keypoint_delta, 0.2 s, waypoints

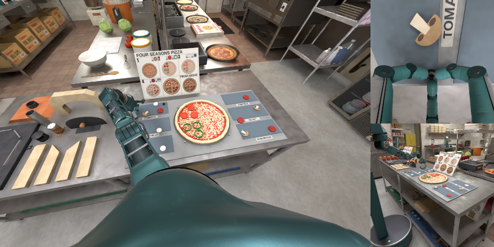R -332 631 499, 0 100 0, -34 0 -94, 14, tips 0 -17 136, 12 7 136, -12 7 136. Base. Head -10 55. Camera 650, 0 82 57, 100 0 0

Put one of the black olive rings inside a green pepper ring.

R500489501495500486504500512t500501499i497498498m503498498 B500500500 E500500
